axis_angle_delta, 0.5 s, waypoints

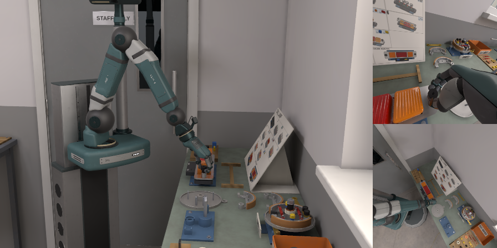R 380 283 71, -22 35 -91, 98 6 -21, 16, tips 7 31 123, 25 60 125, 7 65 125. Base. Camera 1561 -792 627, -75 62 -23, 64 77 1

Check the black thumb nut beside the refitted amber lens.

position: 0.1 -0.2 -0.1; rotation: 0.30 0.38 -0.87 3.7; gripper: 0.4; thumb: 0.0 -0.1 0.0; index: 0.0 0.1 0.0; middle: 0.0 0.1 0.0
base: 0.0 0.0 0.0
